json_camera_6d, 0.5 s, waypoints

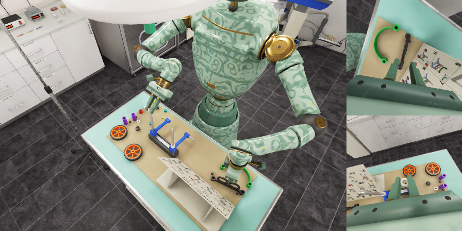R -107 -27 922, -48 85 21, -73 -52 44, 18. L 249 255 850, 8 65 76, -47 69 -54, 30. Base. Camera 958, -2 -62 -78
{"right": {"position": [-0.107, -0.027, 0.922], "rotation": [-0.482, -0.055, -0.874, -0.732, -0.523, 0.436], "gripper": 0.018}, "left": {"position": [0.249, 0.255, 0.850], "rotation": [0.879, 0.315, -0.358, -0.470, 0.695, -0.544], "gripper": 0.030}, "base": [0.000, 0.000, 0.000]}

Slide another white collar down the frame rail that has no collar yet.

{"right": {"position": [-0.107, 0.030, 0.992], "rotation": [-0.481, -0.056, -0.875, -0.732, -0.523, 0.436], "gripper": 0.000}, "left": {"position": [0.249, 0.255, 0.850], "rotation": [0.879, 0.315, -0.358, -0.470, 0.695, -0.544], "gripper": 0.030}, "base": [0.000, 0.000, 0.000]}
